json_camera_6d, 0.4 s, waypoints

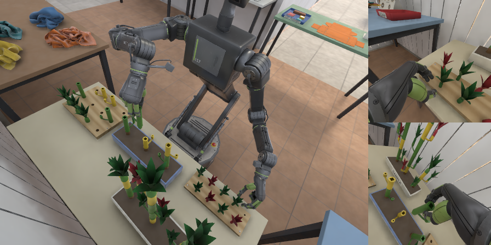R -177 -46 686, -15 61 78, -26 74 -63, 18, tips 15 28 124, 24 62 125, 7 60 125, -10 43 56, -22 42 51. L 271 360 835, -69 59 42, -33 -77 55, 28, tips 15 -25 125, 24 -68 125, 6 -68 125, -10 -41 66, -21 -39 60. Base. Camera 872, 13 -60 -79
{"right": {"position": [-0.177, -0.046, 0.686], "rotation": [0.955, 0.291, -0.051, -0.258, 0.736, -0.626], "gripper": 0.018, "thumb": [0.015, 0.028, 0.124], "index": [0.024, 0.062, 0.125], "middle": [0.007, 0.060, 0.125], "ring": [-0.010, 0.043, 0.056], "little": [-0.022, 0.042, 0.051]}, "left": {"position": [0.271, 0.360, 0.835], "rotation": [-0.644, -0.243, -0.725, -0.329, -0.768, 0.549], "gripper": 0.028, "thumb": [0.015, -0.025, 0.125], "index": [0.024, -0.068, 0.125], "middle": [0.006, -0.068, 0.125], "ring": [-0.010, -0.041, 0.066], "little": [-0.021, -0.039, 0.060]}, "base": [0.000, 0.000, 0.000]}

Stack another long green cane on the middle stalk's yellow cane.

{"right": {"position": [-0.174, -0.003, 0.728], "rotation": [0.945, 0.318, -0.074, -0.292, 0.721, -0.628], "gripper": 0.004, "thumb": [0.015, 0.036, 0.123], "index": [0.023, 0.058, 0.124], "middle": [0.006, 0.055, 0.123], "ring": [-0.010, 0.043, 0.056], "little": [-0.022, 0.042, 0.051]}, "left": {"position": [0.271, 0.360, 0.834], "rotation": [-0.644, -0.243, -0.725, -0.329, -0.768, 0.549], "gripper": 0.029, "thumb": [0.015, -0.025, 0.125], "index": [0.024, -0.068, 0.125], "middle": [0.006, -0.069, 0.125], "ring": [-0.010, -0.041, 0.066], "little": [-0.021, -0.039, 0.060]}, "base": [0.000, -0.001, -0.001]}
